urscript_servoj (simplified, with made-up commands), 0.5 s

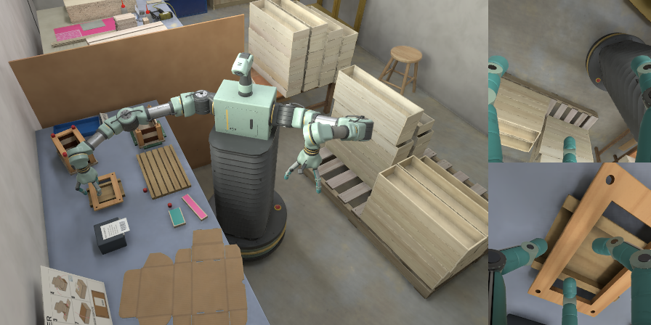R joints 90 60 -109 38 -103 93 -1, 490 -655 54, 0 0 -100, -64 77 0, 59, tips 0 -37 146, 33 19 147, -33 19 147. L joints 128 65 -99 111 -117 137 -79, 382 353 320, 0 0 -100, 24 -97 0, 142, tips 0 82 147, 71 -41 147, -71 -41 147. Torso joints 308. Base. Camera 1429 361 1444, -68 -18 -72, -25 97 0
right: servoj([1.5693, 1.0485, -1.9031, 0.6655, -1.7920, 1.6284, -0.0219])
right: rq_move(149)
right: set_thumb([0.000, -0.037, 0.146])
right: set_index([0.033, 0.019, 0.147])
right: set_middle([-0.033, 0.019, 0.147])
left: servoj([2.2337, 1.1302, -1.7242, 1.9441, -2.0442, 2.3986, -1.3732])
left: rq_move(0)
left: set_thumb([0.000, 0.082, 0.147])
left: set_index([0.071, -0.041, 0.147])
left: set_middle([-0.071, -0.041, 0.147])
set_torso([0.308])
set_base([0.000, 0.000, 0.0000])

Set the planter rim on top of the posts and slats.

right: servoj([1.5366, 1.0400, -1.8909, 0.6501, -1.7759, 1.6037, -0.0198])
right: rq_move(148)
right: set_thumb([0.000, -0.038, 0.146])
right: set_index([0.033, 0.019, 0.146])
